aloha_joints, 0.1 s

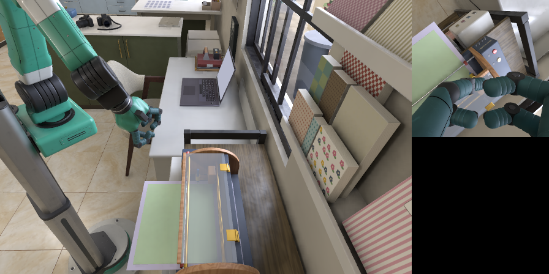R joints 84 17 116 36 49 -122, 214 -398 270, 45 -2 -89, 87 24 43, 0, tips 0 0 147, 18 11 108, -18 11 108, -18 -11 109. Torso joints 926. Camera -83 -887 746, 56 50 -66, 69 -73 3
[1.466, 0.297, 2.020, 0.629, 0.856, -2.133, 0.00, 0.000, 0.000, 0.147, 0.018, 0.011, 0.108, -0.018, 0.011, 0.108, -0.018, -0.011, 0.109, 0.926]

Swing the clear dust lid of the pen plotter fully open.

[1.517, 0.361, 2.058, 0.768, 0.772, -2.157, 0.00, 0.000, 0.000, 0.147, 0.018, 0.012, 0.108, -0.018, 0.011, 0.108, -0.018, -0.012, 0.109, 0.926]
